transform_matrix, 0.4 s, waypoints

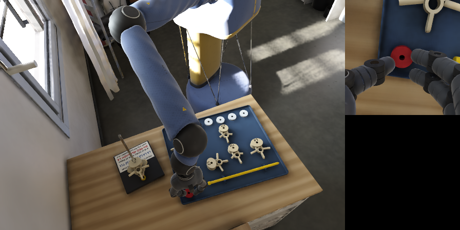R 524 -971 47, 0 0 -100, 46 89 0, 21, tips 0 -22 177, 15 21 178, -15 21 178. Base. Camera 742 -1154 935, -46 37 -81, 74 67 -11
matrix: -0.889 0.459 0.000 0.524 0.459 0.889 -0.001 -0.971 -0.001 0.000 -1.000 0.047; gripper: 0.021; thumb: 0.000 -0.022 0.177; index: 0.015 0.021 0.178; middle: -0.015 0.021 0.178
base: 0.000 0.000 0.000

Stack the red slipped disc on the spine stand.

matrix: -0.889 0.458 0.004 0.524 0.458 0.889 -0.001 -0.971 -0.004 0.001 -1.000 0.031; thumb: 0.000 -0.023 0.177
